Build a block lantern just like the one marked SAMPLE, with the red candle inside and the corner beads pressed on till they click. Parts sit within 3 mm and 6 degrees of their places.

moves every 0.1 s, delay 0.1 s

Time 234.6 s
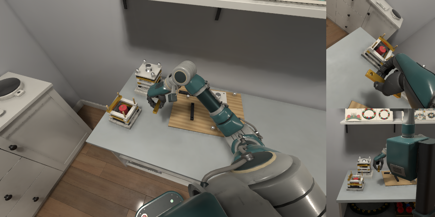C554 R489622347501600499403501526013t515532625i520560626m505560625r490540566l479539560e569614297 E474554

R446488503
R446489503500502500500
R446489502
R449490502501502501500
R460498501
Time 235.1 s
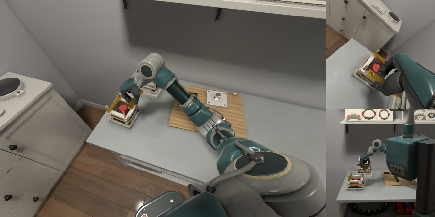C554 R462617349501600498404502529013t515532625i520560626m505560625r490540566l479539560e545613309 E474554

R474506500500501500500
R488507499
hold
hold
hold
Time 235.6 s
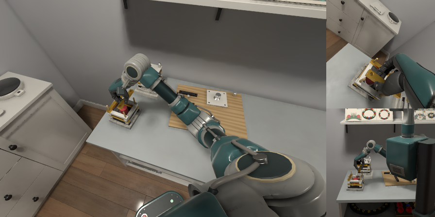C554 R452619350501600497405502530013t515532625i520560626m505560625r490540566l479539560e536612311 E474554

hold
hold
hold
R500500498
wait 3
R501508499499501501500
R503516499499502502500
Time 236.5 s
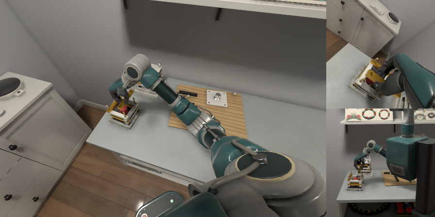C554 R452619350501600497405502530013t515532625i520560626m505560625r490540566l479539560e536613311 E474554

R503519499
R501516498499501501500
R500512498
R499508498
R500506499
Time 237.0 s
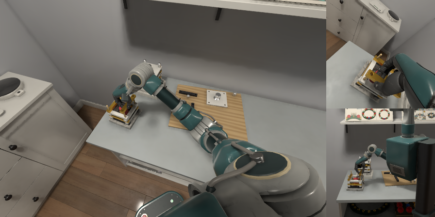C554 R453627350499600495405500532013t515532625i520560626m505560625r490540566l479539560e539616307 E474554

R500505499
R500503499
hold
hold
hold
R499506499
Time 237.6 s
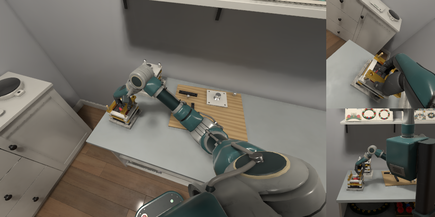C554 R453629350499600495405500532013t515532625i520561626m505560625r490540566l479539560e539617306 E474554

R499513499
R500518498
R500519498
R500517498
R500513498
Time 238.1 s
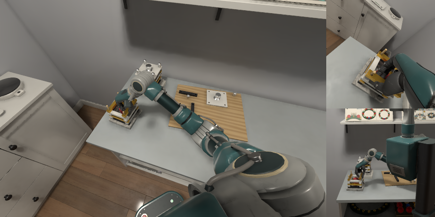C554 R453636350499600495405500532013t515532625i520561626m505560625r490540566l479539560e540618304 E474554

R500506498
hold
Rt499502499i501497498m499498500
Rt499504499i501494497m499497500
Rt499504499i501495498
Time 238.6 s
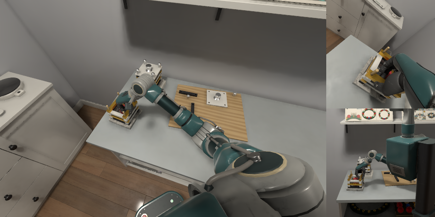C554 R453639350498600495405500532014t515532625i521561626m504560626r490540566l479539560e541619303 E474554

Rt500502500i499498500m500499500
Rt500501500i499500501m501500499
Rt501500500i499501501m501501499
Rt500499500i499502500m501502499
Rt500498500i499502500m500502500
R499497499t500495500i499506499m500506500
R499485499t500494499i502506499m501507500
R500470499t500496499i503504499m501504500
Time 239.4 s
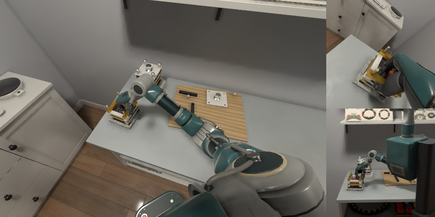C554 R453639350499600495405500532021t515529625i520565626m504564625r490540566l479539560e541619303 E474554

R508459501501499500500m502502500e499490512
R519460502501498500500i502500500m501500500
R535478504501497500500
R549499505501496499500
R556511506501496499500
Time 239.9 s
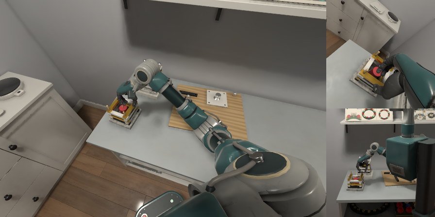C554 R461623351498600497405499530029t515525624i523569626m506568625r490540566l479539560e544615307 E474554

R556513506501496499500
R555514506501496499500
R554514506501496499500e540496482
R555515506501496500500e537495481
R555516506501496500500e535493481
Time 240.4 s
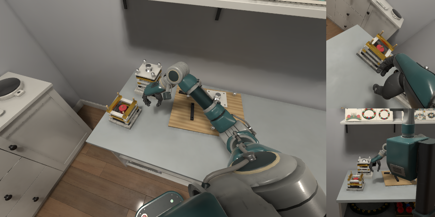C554 R489629355500600499403500523029t515525624i524569626m506568625r490540566l479539560e567613299 E474554

R555517506501496499500e533491482
R554517506500496499500e529490483
R554518506500496499500e525490484
R554518506500496500500e522491485
R553519505500497500500
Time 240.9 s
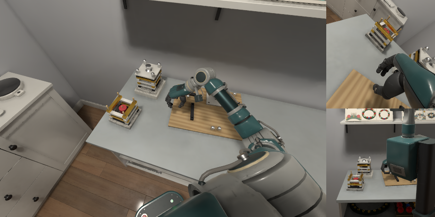C554 R517638358500600500401500515029t515525624i524569626m506568625r490540566l479539560e583609290 E474554

R550520505500497499500
R535523503500497499500
R519524501
R506517499
R502506498500500499500
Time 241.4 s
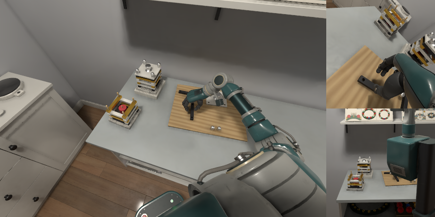C554 R538649361499600500401499510029t515525624i524569626m506568625r490540566l479539560e588607285 E474554

R500500498
hold
R499501499
R501507497500499500500
R503514495500498500500
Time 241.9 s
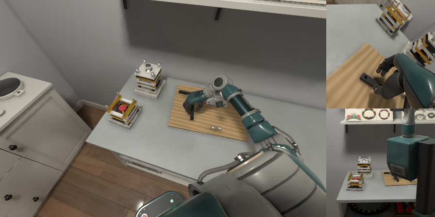C554 R538651361500600500401500510029t515525624i524569626m506568625r490540566l479539560e588607285 E474554

R503517496
R502515497
R500508498
hold
hold
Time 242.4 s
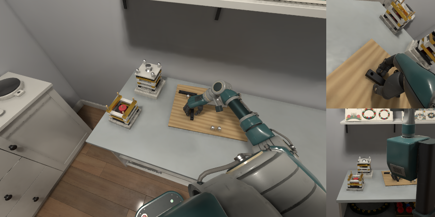C554 R540658360500600500400500509029t515525624i524569626m506568625r490540566l479539560e587609283 E474554

hold
Rt501509500i498493500m498491500
hold
Ri498492500m498491500
Ri499494499
Rt500505500i499492499m500494499
R500500499t500508500i499491499m500493498
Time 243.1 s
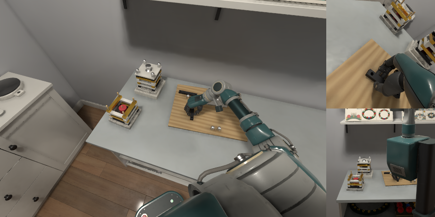C554 R540658360500600500400500509015t515531625i521562626m504560626r490540566l479539560e587609283 E474554

Rt501511499i499491499m501492497
Rt501515497i499489497m501493496
Rt502518494m501493495
Rt501516494i500494497m501495495
hold
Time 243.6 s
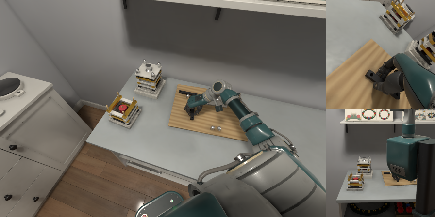C554 R540658360500600500400500509013t515531626i521559627m504558625r490540566l479539560e587609283 E474554

hold
R497484499500499500500
R492469498500498500500
R478460497501495500500
R463463494500492500500
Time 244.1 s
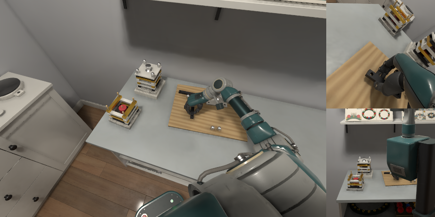C554 R538652360500600500400500507013t516532625i521560626m505559624r490540566l479539560e588607284 E474554

R451468493500489500500
R446474492500487500500
R444478491500486501500
R444478491500485501500
R445479491500484501500
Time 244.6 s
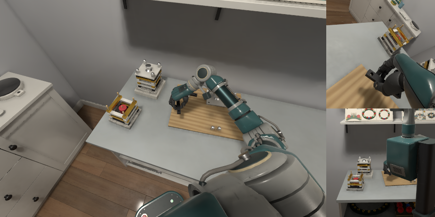C554 R515637357501600500401501488013t516532625i521560626m505559624r490540566l479539560e580607295 E474554

R445479491500482500500
R447481490500481500500
R449482491500480501500
R453484491500480501500
R456485492500480500500
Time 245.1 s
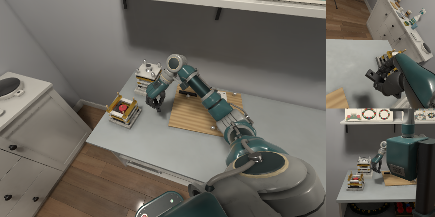C554 R488628352501600500410501457013t516532625i521560626m505559624r490540566l479539560e560607310 E474554

R459487492500480500500e461486522
R461488492500480501500e468478523
R463489493500480501500e469475522
R464490493500480500500e466475519
R464490493500480500500e463476516
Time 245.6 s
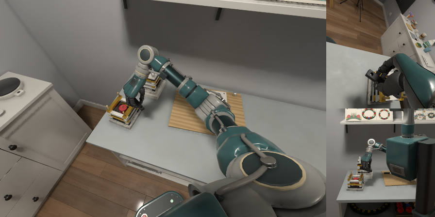C554 R468621349500600500431500428013t516532625i521560626m505559624r490540566l479539560e541599321 E474554

R464489493501480500500e462474514
R465490493501480501500e460473511
R467491493500481500500e460472508
R473499494500485500500e467478504
R481506496501490500500e476487501
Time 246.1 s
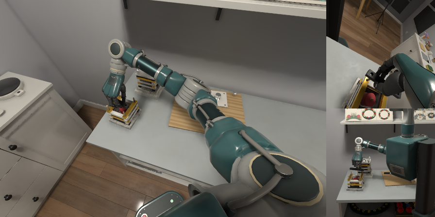C554 R450617346500600500461500408013t516532625i521560626m505559624r490540566l479539560e522585328 E474554

R491507497501495501500
R497502498500498501500
hold
hold
R500507498500500498500
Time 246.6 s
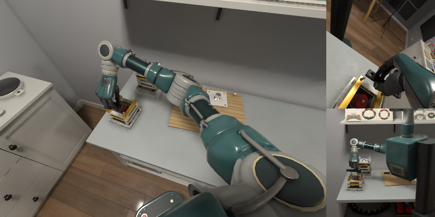C554 R445619346499600500470500405013t516532625i521560626m505559624r490540566l479539560e516582328 E474554

R500515498499501496500
R500520498499501496500
R500517499
R500512499500500499500
R500508499
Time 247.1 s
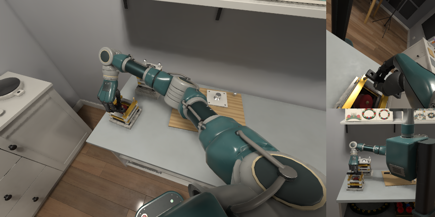C554 R445626346504600499469500405013t516532625i521560626m505559624r490540566l479539560e514584327 E474554

R500506498
R500505498
R500503498
hold
hold
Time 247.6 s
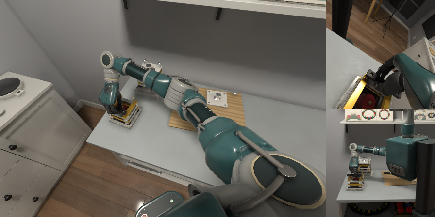C554 R445629346504600499469500405013t516532625i521560626m505559624r490540566l479539560e513585326 E474554

hold
R500506498
R500513498e498500500
R500516498e498498501
R500512499e498498500
R500507499e498499500
